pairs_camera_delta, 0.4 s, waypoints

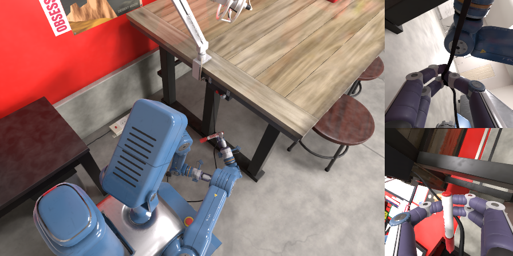R 143 24 1373, -34 -93 13, 3 12 99, 11, tips 0 -16 129, 12 12 130, -12 12 130. L 136 288 1365, 95 29 -12, -6 -21 -98, 0, tips 0 -5 140, 12 -8 143, -12 2 144. Camera 1491, 3 -58 -81

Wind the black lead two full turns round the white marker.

R: position x=+6 y=-10 z=+15 rotation rx=+1.2 ry=+5.6 rz=+1.6 grip=-11 thumb thumb_x=+0 thumb_y=+22 thumb_z=-15 index index_x=+0 index_y=-18 index_z=-10 middle middle_x=+0 middle_y=-18 middle_z=-10 | L: position x=-13 y=-14 z=-15 rotation rx=-2.8 ry=-0.9 rz=+2.4 grip=+1 thumb thumb_x=+0 thumb_y=-26 thumb_z=-21 index index_x=+0 index_y=+22 index_z=-13 middle middle_x=+0 middle_y=+26 middle_z=-17
